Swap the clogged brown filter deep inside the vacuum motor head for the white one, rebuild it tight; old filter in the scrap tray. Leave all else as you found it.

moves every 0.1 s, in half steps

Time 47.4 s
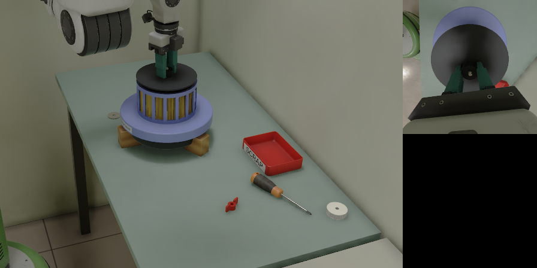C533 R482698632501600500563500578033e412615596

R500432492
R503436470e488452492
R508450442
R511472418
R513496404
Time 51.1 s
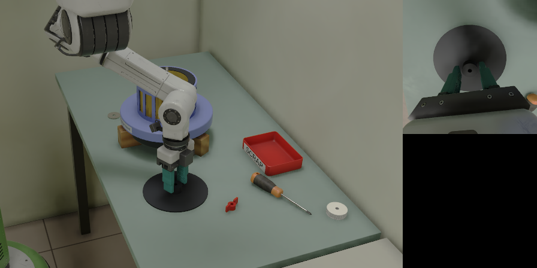C533 R491747566500600500563500578043e424649593

R503416511500490500500
R503406524499480502500
R503408537499468502500
R505412550500456500500
R507418559500448500500
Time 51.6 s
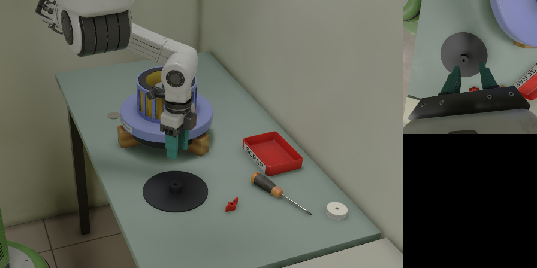C533 R492723573500600500543500590043e418636596

R508424568500442500500
R510430574500436500500
R510436581500430500500
R512442583500428500500
R511448587500424500500
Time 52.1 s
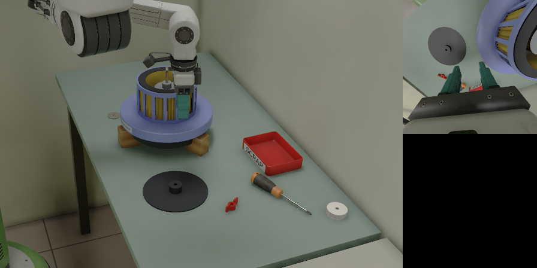C533 R495705593500600500484500599043e414629595

R511456592500422500500
R513466594500418500500
R513478594502418501500
R509500585502426501500
R508522568502440501500e523512507
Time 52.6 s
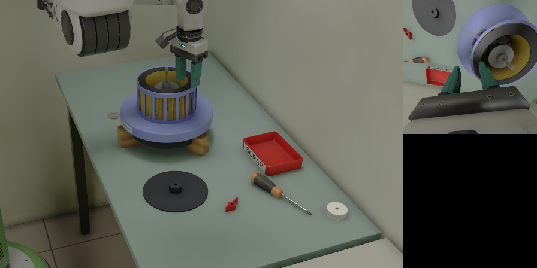C533 R498697618499600499422500562043e419629597

R506546542502464501500
R501558517
R499550502501498498500
R500530500
R500514500
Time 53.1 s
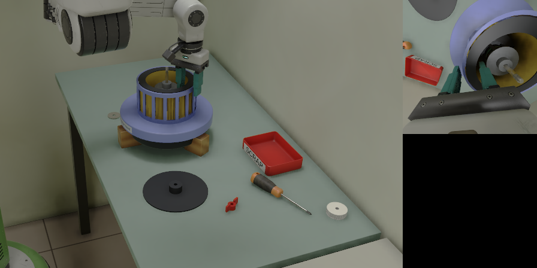C533 R498709623500600500412500548043e422636597

hold
hold
hold
R500506500500500500477
R500512500
R500510500
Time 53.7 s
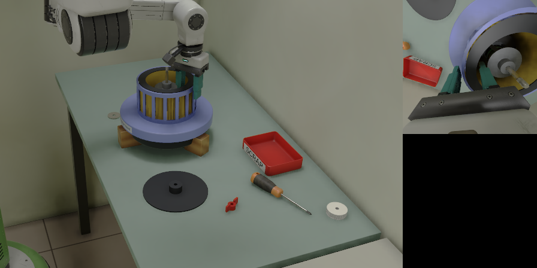C533 R499711623500600500413500548043e422637597

hold
hold
hold
R501500498
R501498498
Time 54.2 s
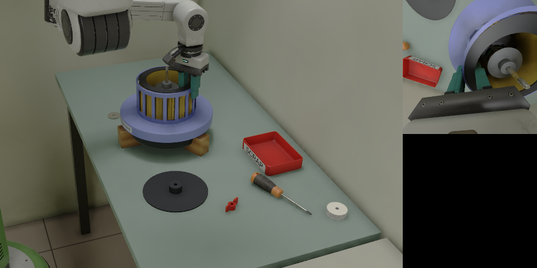C533 R499711623500600500413500549026e422637597

R499482497
R500462500500500500500
R500442500500500500504e496464507
R499428502e495454509
R500424500e496456507
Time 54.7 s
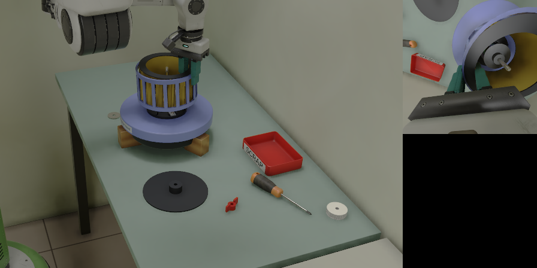C533 R498698623500600500413500549026e421630598

R500424500e496456507
R500424500
R500424500
R500422500
R501426496
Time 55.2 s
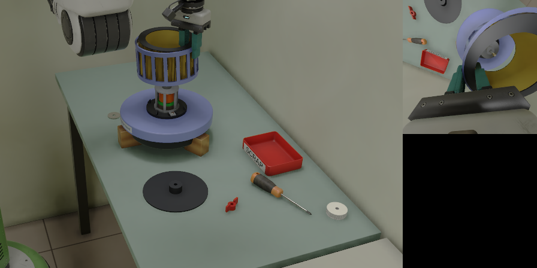C533 R498678623500600500413500549026e420620599

R502436480e499458502
R507448458
R509472430
R512498407
R513518397
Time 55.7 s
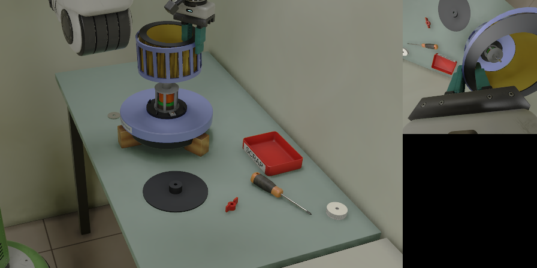C533 R501670606500600500413500549026e419614599

R513530399e510516503
R513540404e517522505
R513548406e523528507
R512556409e529536507
R510560415e534540506
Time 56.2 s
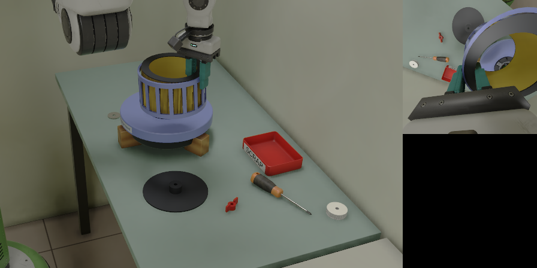C533 R504683581500600500413500549026e423622600

R510566419
R511572426
R508578433
R508584440
R506590447
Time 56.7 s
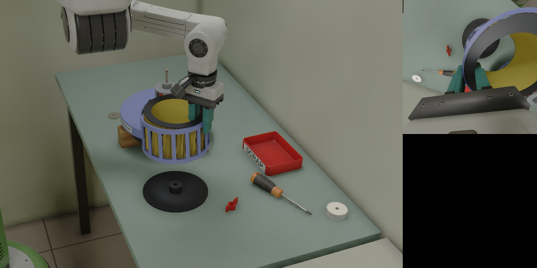C533 R507704562500600500413500549026e432637600

R505594458e527556487
R503596471
R502596482
R501586490
R499570496
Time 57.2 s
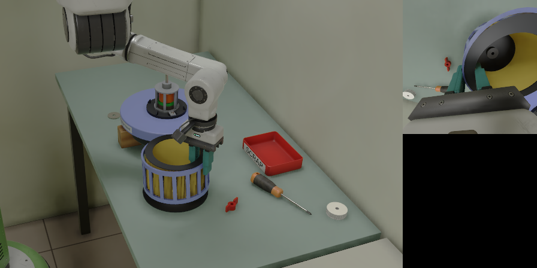C533 R507730556500600500413500549026e436652595

R498546499
R499524502
R499510502
hold
hold
hold
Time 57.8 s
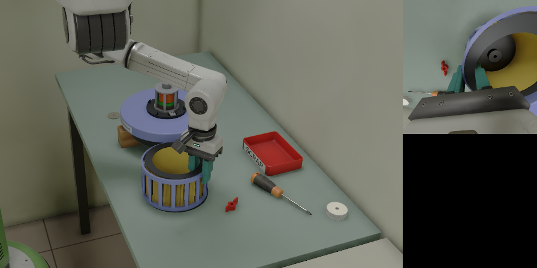C533 R507735556499600500413499549026e437655593

hold
R500500500500500500514
hold
hold
hold
hold
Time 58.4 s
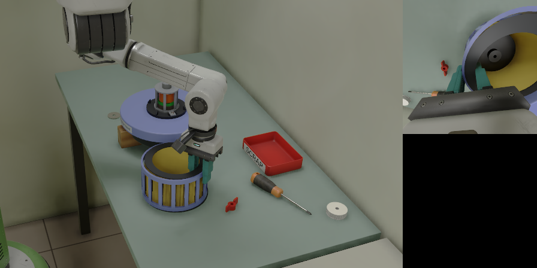C533 R507735557499600500413499549032e437655594

hold
hold
hold
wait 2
R500480500500500500507
R503460499
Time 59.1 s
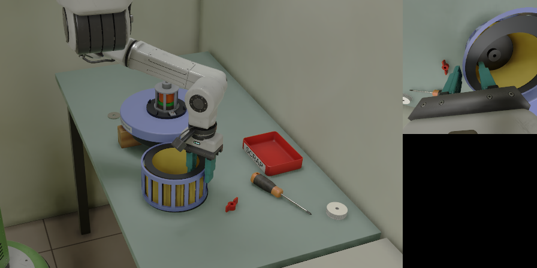C533 R507732556500600500413500549040e436655594

R506446502500496500500
R516444503500488500500
R546456508500464500500e534506504
R578474512500442500500e559528498
R596494515500428500500e576544486
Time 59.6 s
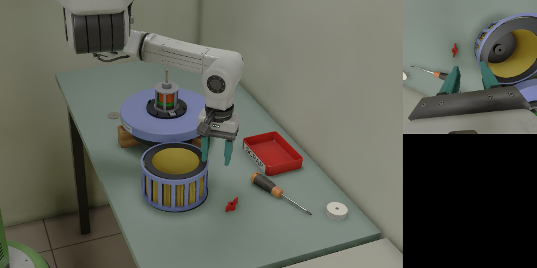C533 R520721558500600500402500519047e444655595

R602508517500422500500e581550477
R603518518500420500500e582550473
R603526518502422501500e583544469
R600536516503424499500e580538466
R595544517503428499500
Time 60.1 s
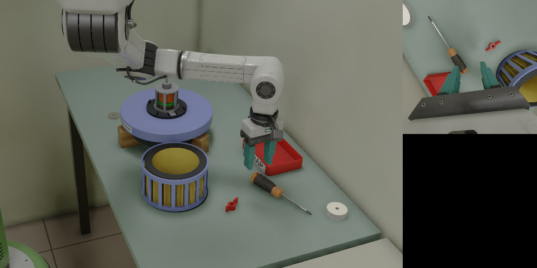C533 R547728563499600500414499449047e466667588

R577554514501440498500
R555558511501458498500
R529552507503478499500
R511540504503492499500
R502522501
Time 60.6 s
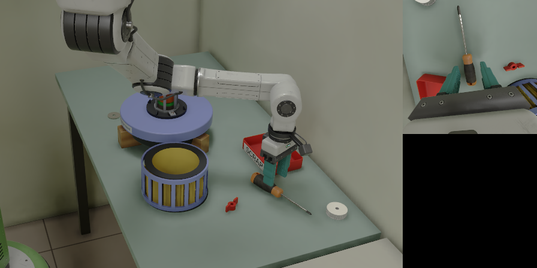C533 R557740565499600500431499428047e476673580

hold
hold
hold
hold
R504512499501504498500e504498501
R509528499501508498500e509500497
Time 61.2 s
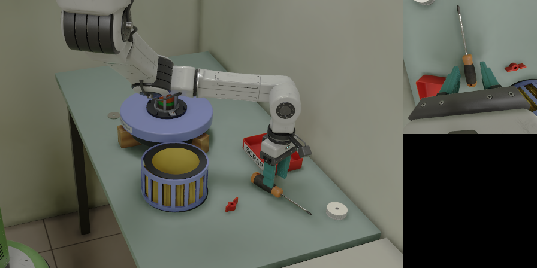C533 R557741565500600500430500429047e476673580

R507542498e510508488
R503548499e505514485
R500538500
R500524500
hold
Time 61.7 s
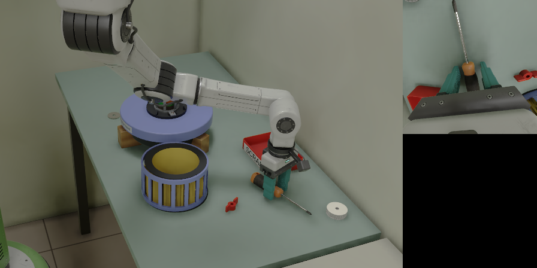C533 R558751564500600500428500430047e478676577

R500502500
R500500500
hold
R500500500500500500469
hold
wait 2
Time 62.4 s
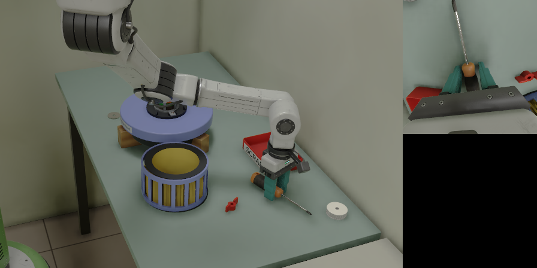C533 R558752564500600500428500430036e478676577

hold
hold
R499498497
R497492491500504500500
R491486482500510500500
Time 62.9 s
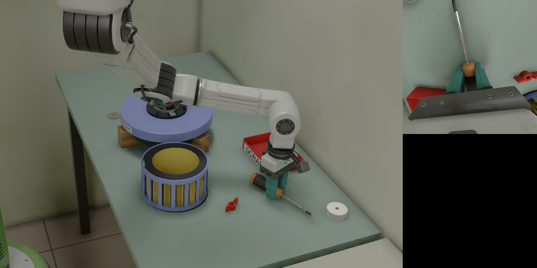C533 R558751564500600500427500431027e477676577

R485490468500518500500
R482498457500524500500
R486506464500520500500
R493510481497512501500
R496508492
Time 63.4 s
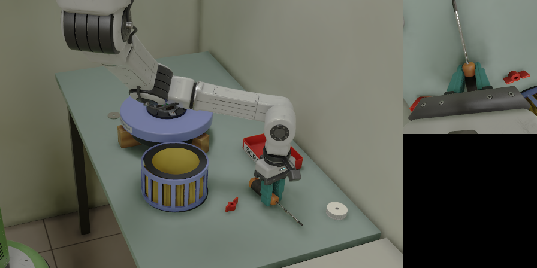C533 R554751556500600500417500444027e475677576

hold
R500500500
hold
R500500500501500498518
Re501496504
hold
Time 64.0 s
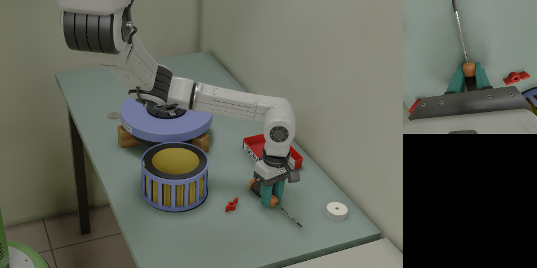C533 R554752555501600500417500444027e475677576

hold
hold
hold
hold
hold
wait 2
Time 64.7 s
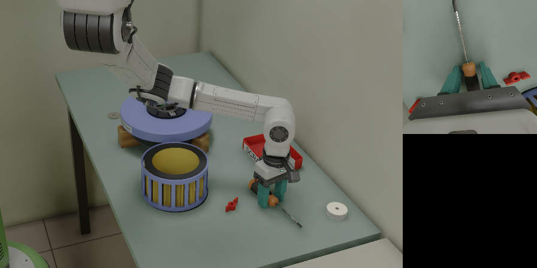C533 R554752555501600500417500444045e475677577

R500482500
R500460500
R499436504496500499500
R493422510489500495500e473480525
R485432522476500484500e438492523
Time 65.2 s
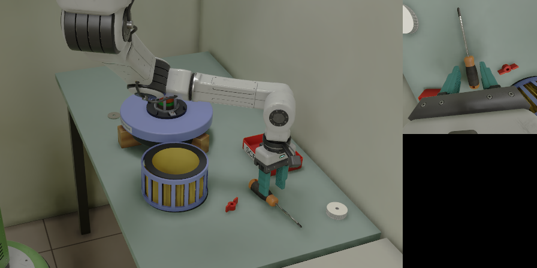C533 R554739556503600496417500444045e472674580

R477450533463500476500
R474470536458500472500
R475486538458500472500
R480510529465500477500
R487524521476500482500
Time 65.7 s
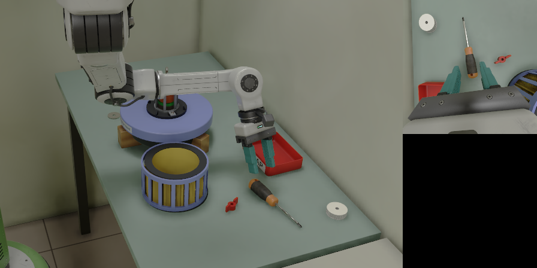C533 R548733565525590463417500444045e451680577

R493532510488500492500
R496530505
R498520499
hold
hold
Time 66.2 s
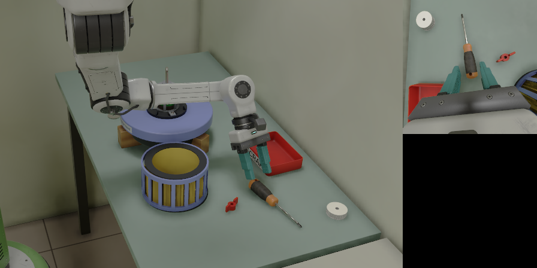C533 R547739567528587458417500444045e450682574

hold
hold
R500514500500498500500
R499530497e500504494
R499544497
R498546499
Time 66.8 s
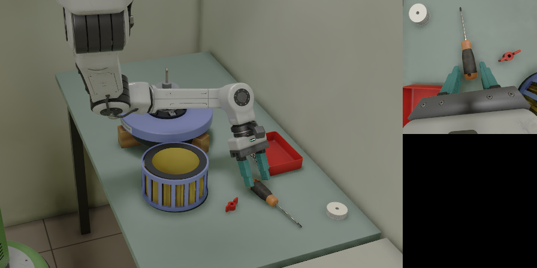C533 R546746567528587459418500443045e450683573

R500538500
R500524500
hold
R500502500
hold
hold
R500500500500500500475
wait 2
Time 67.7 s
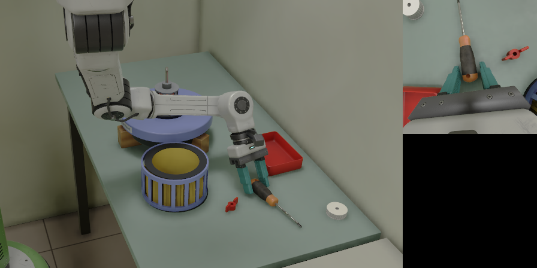C533 R546750567528587459417500444045e451685571

hold
hold
hold
hold
hold
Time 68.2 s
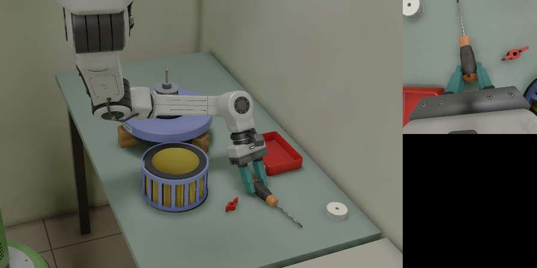C533 R546750567528587459417500444032e451685571

R500490500
R500474500502498501500
R506454502510500507500
R515436505526506518500
R521422507538512525500e559432573
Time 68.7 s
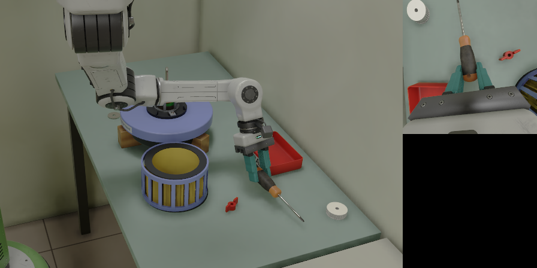C533 R548739567519593470416500445032e453681576

R523418507544516526500e580420573
R525422508546520527500e593418558
R527428506547524525500e600420542
R525436508548526521500e600424527
R525442508548528519500e596428515
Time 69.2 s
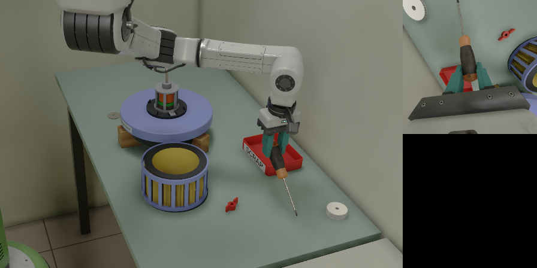C533 R555720569496599513407501464032e477659590

R525450508549530517500e591434503
R527456508550530514500e585440495
R527464508550532509500e577448488
R527472508550534507500e576440486
R527482506551536505500e575434481
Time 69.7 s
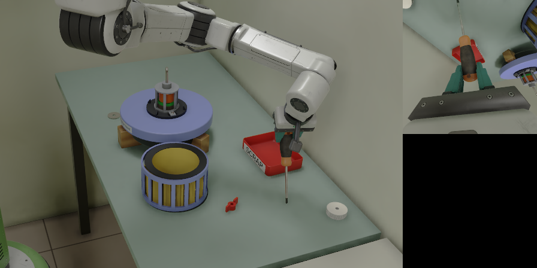C533 R562710571497581558400501494032e500643589

R527488506550536501500e564450476
R524494505542532499500e548474475
R518498503532526497500
R511500504520516498500
hold
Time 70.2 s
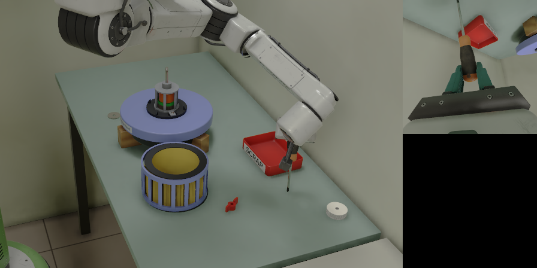C533 R567709573514560579402500517032e512635583

R500502500502502501500
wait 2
R500504500500500500507
R498508499
R498514499
R500500500
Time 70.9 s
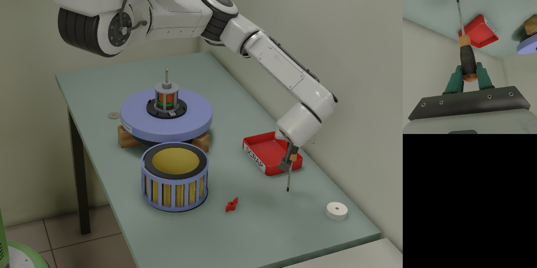C533 R567709573515559579402500518032e512635583

hold
hold
hold
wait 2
R498504499497500501500
R499508497493500502500
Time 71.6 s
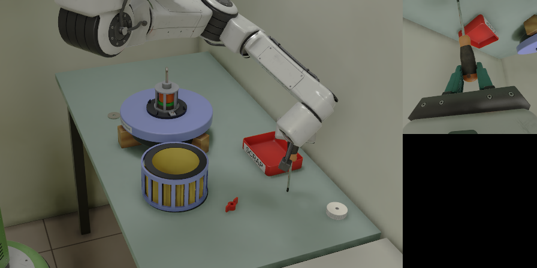C533 R567709573514560579402500518032e512635583

R497512495484500503500
R499516491474500504507
R497520489463500505500
R495522488456502507500e456506528
R495524488448502511500e449508530
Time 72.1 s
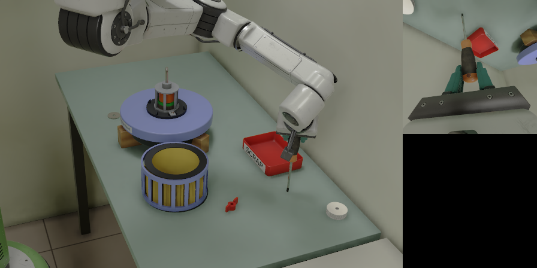C533 R567710571512577563402501517032e505636588

R495522488444502512500e443518528
R495520488440500511500e442526524
R495516490440500511500
R497512491444500512500
R496510492451500510500
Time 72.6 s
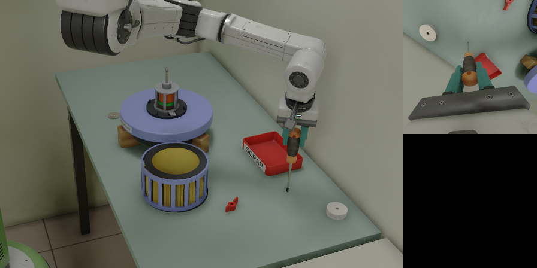C533 R567713568504599517402501518032e491641594

R497508495467500506500
R499508497482500505500
hold
hold
R498508499497500501507
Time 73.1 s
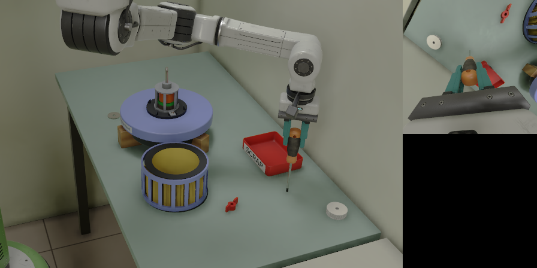C533 R566713568500600501402500518031e489644594

hold
hold
hold
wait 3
R499506497500500500490
hold
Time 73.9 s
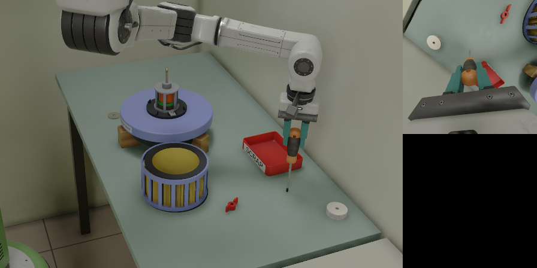C533 R566713567500600501402500518031e489644594

R498494499
R495478503497502501500
R478456516500516500500e479470519
R458444533500532500500e457458531
R439442548500548500500e437456535
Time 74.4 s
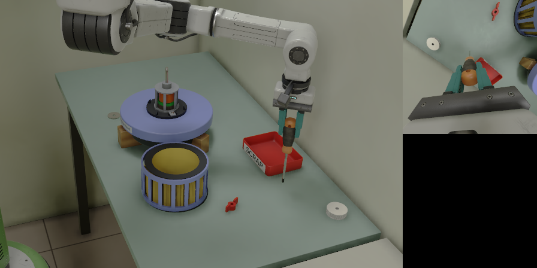C533 R562705571500600500404500530030e484639597

R426446555499558502500e420458534
R421450559499562502500e413460529
R420454561500564500500e411464523
R418458562500566500500e409460518
R417460564499566502500
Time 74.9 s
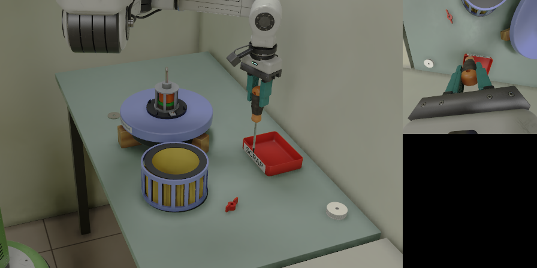C533 R541692587501600500436500577030e460629605

R417462564499566502500
R418464562500566500500
R416464562500566500500e408466494
R417466564500568500500e413462490
R417466564500568500500
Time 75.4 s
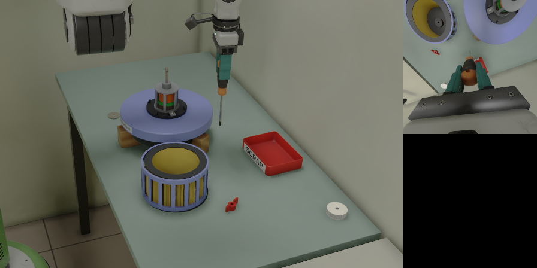C533 R518682604500600500492500600030e436620604

R417470564502566501500
R428478555502558501500
R445486543500546500500
R469502524500526500500
R487514508500510500500
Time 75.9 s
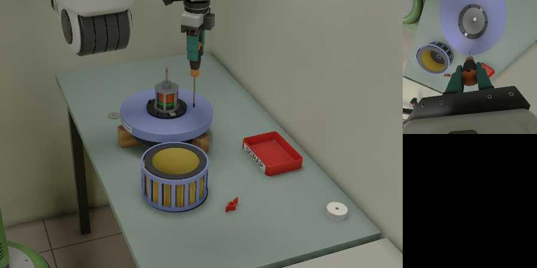C533 R502678617500600500537500593030e421617600

R497514501
hold
hold
hold
hold
R497496501500510500500
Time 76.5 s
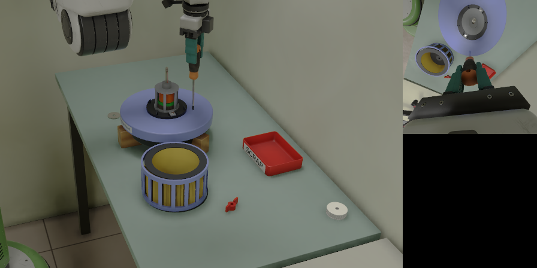C533 R501680617500600500539500592030e421618600

R494494500499526497500e490492497
R485494495499552497500
R473494492500576500500
R454496500500590500500e462492482
R437500514500596500500e451488476
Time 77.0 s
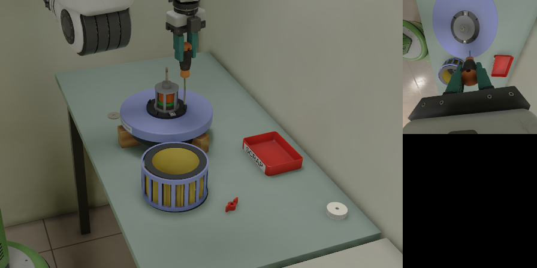C533 R493678617501600499585500553030e415616597

R443504522500592500500
R463510526500580500500
R482516517500560500500
R494526506500544500500
R500520500500524500500
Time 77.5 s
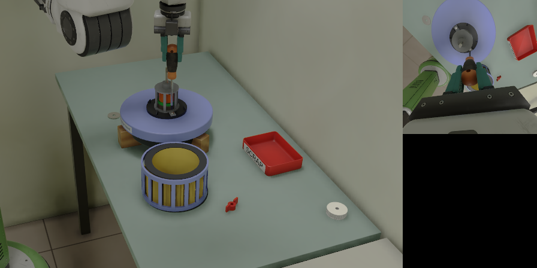C533 R486683621500600498600500496030e409618594

hold
hold
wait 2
R499502502
R499506502
R500508500
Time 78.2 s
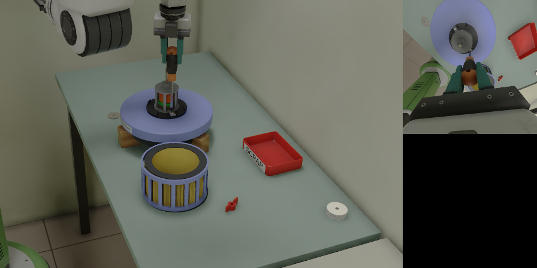C533 R486684621500600498600500496030e409619594

R500508500
R500508500
R500508500500494500500
R500510500502454501500e500500500
R498510499502410501500e495506496
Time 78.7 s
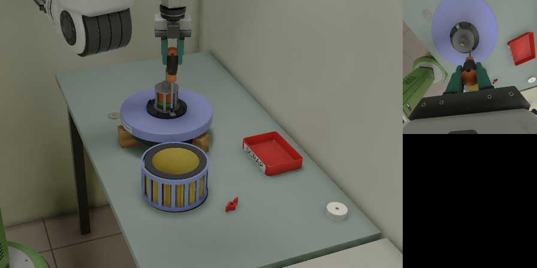C533 R487685621500600498598500518030e409619594

R498510499502388501500e495510496
R498510499500382500500e495512496
R498510499502382501500
R498510499502384501500
R498510499502384501500e494518494
